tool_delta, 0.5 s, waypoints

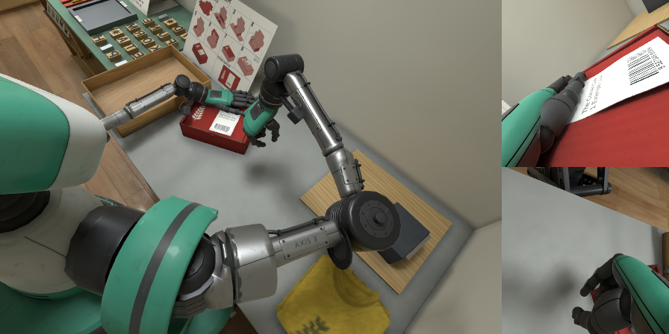R 71 554 425, 39 91 12, -88 41 -26, 8, tips 15 30 124, 15 63 126, 6 44 74, -10 40 66, -22 39 59. L -28 723 662, 44 90 -2, -90 44 0, 30, tips 56 -103 74, 27 -144 97, 5 -153 102, -18 -145 97, -40 -123 85. Base. Camera 734, 4 85 52, 100 -4 0

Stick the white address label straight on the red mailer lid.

R498498503500500500499t501501500i500500500m500500500r500500499l500500500 L500504505500499500502t500502503i499500500r500500500l500501500 B500500500
